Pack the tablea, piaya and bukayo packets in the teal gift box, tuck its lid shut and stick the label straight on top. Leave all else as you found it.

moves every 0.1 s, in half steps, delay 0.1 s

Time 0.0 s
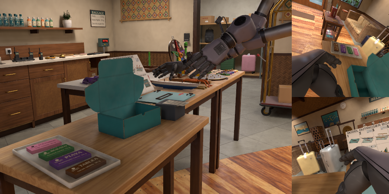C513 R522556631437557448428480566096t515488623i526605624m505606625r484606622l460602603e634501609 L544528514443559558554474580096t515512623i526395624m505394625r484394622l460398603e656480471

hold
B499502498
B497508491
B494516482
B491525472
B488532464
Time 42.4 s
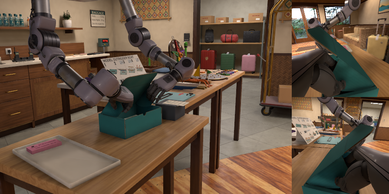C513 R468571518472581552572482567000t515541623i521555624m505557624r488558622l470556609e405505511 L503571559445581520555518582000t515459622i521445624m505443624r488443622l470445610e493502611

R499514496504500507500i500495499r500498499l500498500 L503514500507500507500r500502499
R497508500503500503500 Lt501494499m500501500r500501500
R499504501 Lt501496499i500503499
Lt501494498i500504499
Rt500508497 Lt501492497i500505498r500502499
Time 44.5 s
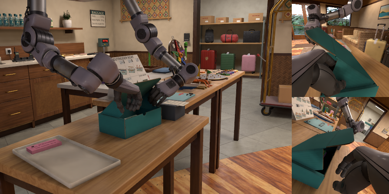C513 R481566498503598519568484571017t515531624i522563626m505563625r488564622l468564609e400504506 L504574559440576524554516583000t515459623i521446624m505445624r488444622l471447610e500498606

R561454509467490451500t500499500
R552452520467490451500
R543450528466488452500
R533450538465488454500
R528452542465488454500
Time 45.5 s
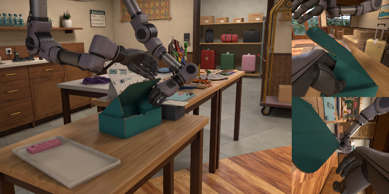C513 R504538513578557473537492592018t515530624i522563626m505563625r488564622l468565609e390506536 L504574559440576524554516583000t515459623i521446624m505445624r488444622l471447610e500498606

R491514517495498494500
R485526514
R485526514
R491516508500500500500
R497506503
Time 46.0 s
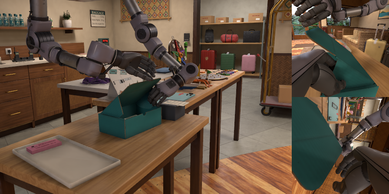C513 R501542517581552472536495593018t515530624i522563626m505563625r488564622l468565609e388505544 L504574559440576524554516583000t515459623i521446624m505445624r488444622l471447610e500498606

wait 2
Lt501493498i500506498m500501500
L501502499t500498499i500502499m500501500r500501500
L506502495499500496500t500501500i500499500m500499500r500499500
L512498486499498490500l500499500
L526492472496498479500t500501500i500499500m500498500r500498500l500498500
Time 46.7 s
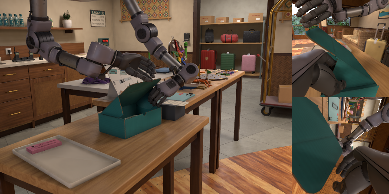C513 R501542517581552472536495593018t515530624i522563626m505563625r488564622l468565609e388505544 L505574559442578524554515583001t515460623i521444624m505444624r488444622l471447610e500498606

L544486462494498470500i500499500r500498500
L549484473492498469500t500502500i500497500m500497500r500496500l499496500
L544486500491498476500t500504500i500496500m500496500r500496500l499496500
L537490531488498484500i500497500
L532490552483498488500t500504500i500497500m500497500r500496500l499496500
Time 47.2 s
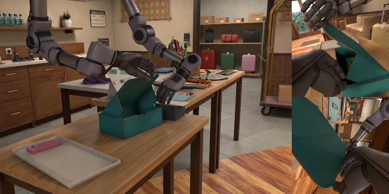C513 R501542517581552472536495593018t515530624i522563626m505563625r488564622l468565609e388505544 L515572553460590518555508583006t515463623i521442624m505441624r488440622l470443610e497500609

L506492574472494494500t500504501i500497501l499494500
L475494587462492497500t500504501i500497501m500498501l499494500
L439498593459492497500
L415502588456494494500
Ri500501500 L394506578459494492500
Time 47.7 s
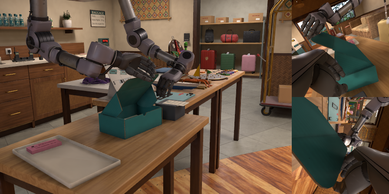C513 R502542517581552472536495593018t515530624i522563625m505563625r488564622l468565609e388505544 L511569574467594486552530580016t515469624i522437625m505437625r488436622l468436610e479504641

L386508560463494490500t500501500
L379514540465492489500
L375522522469492488500
L384536494481492488500
L393548471488492490500
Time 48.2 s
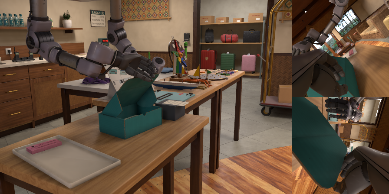C513 R501542517581552472536495593018t515530624i522563625m505563625r488564622l468565609e388505544 L483572584478588458551547572017t515469624i522437625m505437625r488436622l468436610e455500656

L404556450492490491500
L413560439496490493500
L430554440500492494500
L445546445503494494500
L476528460
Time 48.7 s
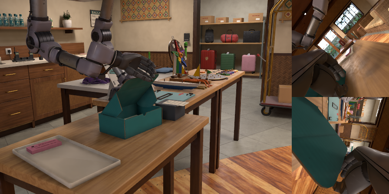C513 R501542517581552472536495593018t515530624i522563625m505563625r488564622l468565609e388505544 L459587571490586450549548573017t515470624i522437625m505437625r488436622l468436610e436500642

L504512472
L513502488
hold
L499500501
hold
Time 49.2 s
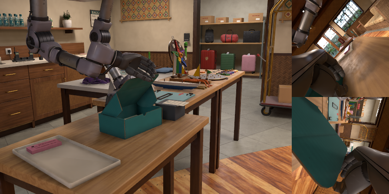C513 R501542517581552472536495593018t515530624i522564625m505563625r488564622l468565609e388505544 L457591564491587451549546574017t515470624i522437625m505437625r488436622l468436610e436501636

L503500500
R499500499 L504500499
R500504497i500500499 L506500497
R503520494505500506500
R507536493511500514500
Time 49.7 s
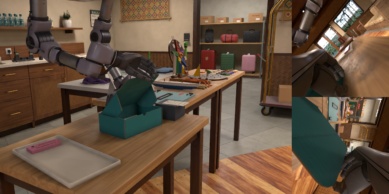C513 R502543517580553472536494593018t515530624i522563625m505563625r488564622l468565609e389505543 L458591564491587451549546574017t515470624i522437625m505437625r488436622l468436610e437502636

R506548495516500520500
R500552500518500522500i500501501
R493556504518498522500i500502501
R488558508516498523500i500503501
R486562511516498523500i500504501
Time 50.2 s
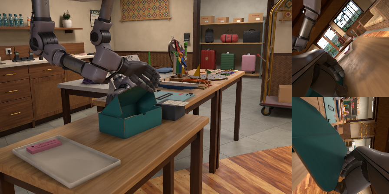C513 R504554515569570482539486591017t515530624i522561625m505563625r488564622l468565609e396507535 L457591564491587451549546574017t515470624i522437625m505437625r488436622l468437609e436501637

R484558512516498520500 Ll500498500
R486550511515498519500
R488546511514498517500
R485540514512498516500
R483532514511498514500
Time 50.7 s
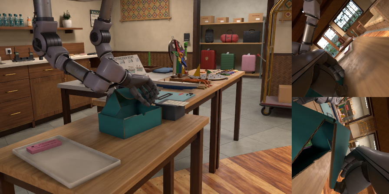C513 R501567518556582493541480589018t515530624i522564626m505563625r488564622l468565609e400507531 L457591564492587451549546574017t515470624i522437625m505437625r488436622l468436609e437502636

R478526515508500512500
R477520516508500509500 Ll500498500
R476516515507500507500
R480510511504500507500i500499500
R487506507
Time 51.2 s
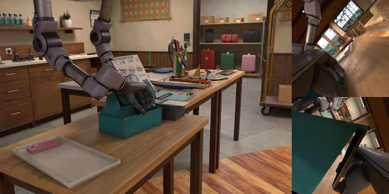C513 R495574522547588500543476587019t515530624i522565626m505563625r488564622l468565609e400507531 L457591564491587451549546574017t515470624i522437625m505437625r488436622l468435609e437502636

R494504503500498500500
Ri500499500
hold
Ri500498499
R497500500500500500500 L501496499500502500500
R493500498501504501500 L503484500500504500500
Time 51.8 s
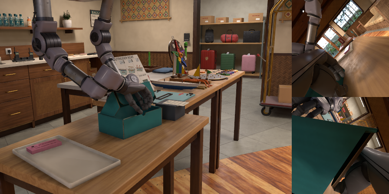C513 R494575523546589501543476587018t515530624i522564626m505563625r488564622l468565609e399507531 L458591564491587451549546574017t515470624i522437625m505437625r488436622l468435609e437502636

R489500500501506501500 L506468500500506500500
R490502501501504501500 L517450489503506500500
L532438478508502500500
L540432470511502500500
Ri500500501 L539430469510502502500
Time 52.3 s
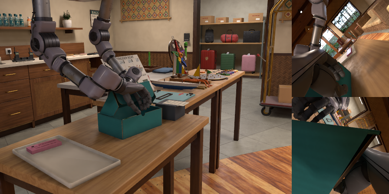C513 R492575522545590501547476585018t515530624i522563625m505563625r488564622l468565609e397507532 L461580562490589455552544574017t515470624i522437625m505437625r488436622l468435609e435500639

L538430467507500502500l500501500
L539430466
L531444471
R500500500500500500500 L525460477500500500500
R497500500503500503500 L520486481
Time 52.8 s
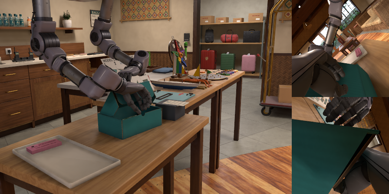C513 R492575522545589501547476585018t515530624i522563626m505563625r488564622l468565609e397507532 L472561553489591460552540576018t515470624i522437625m505437625r488436622l468435609e437502636

R497500503504500507500 L519506482
R496500504508500514500 L516518482
R496500507512502519500i500501499 L517522484
R497500503515502522500 L516522485
R497500503515500524500 L515520486
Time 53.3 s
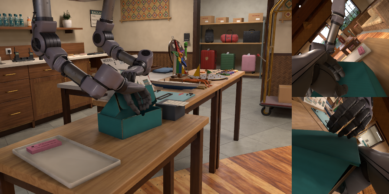C513 R491575523536593506550476583017t515530624i522562625m505563625r488564622l468565609e399507530 L477563549489591460552540576018t515470624i522437625m505437625r488436622l468436609e442504633

R500500503513500523500 L513520488
R501500501516500523500i500502501 L513518488
R503500500518498522500i500503501 L512518489
R503500497516498517500 L512520489
R506498492511500512500 L510520488501500501500t497502501
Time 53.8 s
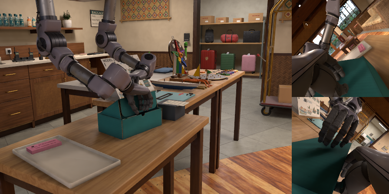C513 R491575524514597520556475579017t515530624i522562625m505563625r488564622l468565609e407507524 L480567546489591460552540576016t517468624i522437625m505437625r488436622l468436609e446505630

R509494486i500503501 L510522488503500503500t496503501
R512488478501498501500 L512526486505502506500t495504502
R509480469 L512528486507502507500t494505502
R504468458 L512526486507502507500t494506502
R493460457i500499499 L509524492507502507500t496506501
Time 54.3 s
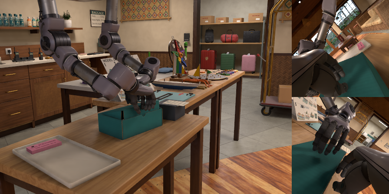C513 R493573519509596525557475578019t515530624i522565626m505563625r488564622l468565609e412506518 L483572544485592464551539577015t515467624i522437625m505437625r488436622l468436609e452506625

R477454461 L506522497505502506500
R466452464 L506518497t498506500
R460456469i500499500 L501512499t498506500
R461462476 L501508499t498507501
R478478488 Lt498507501
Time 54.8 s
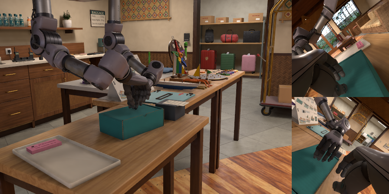C513 R486561509509597525557475578018t515530624i522564625m505563625r488564622l468565609e404506512 L484576542480592467550538578016t514468624i522437625m505437625r488436622l468436609e457507622

R493492496 L500506500t498508501
Lt498508501
hold
Lt498508502
Rt499495501i500506502m500497498r500499500 Lt498508502
Rt499483502i502520503m500485486r501489492l501495498 Lt498509502
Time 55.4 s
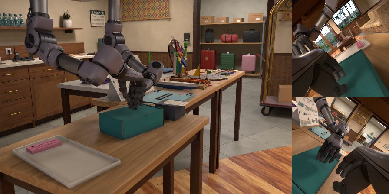C513 R483558507509596525557475578018t515530624i522563625m505563625r488564622l468565609e401505511 L484576542481593467550538578016t515468624i522437625m505437625r488436622l468436609e457507622

Rt499468501i503533501m500482469r501479475l504480487 Lt498509502
Rt500464498i503534497m500484458r501477456l505472469
Rt501472497m500494465r500487457l503480458 Lt498510502
Ri501511497m500500481l501493465
Rm500500492r500502487l500500483
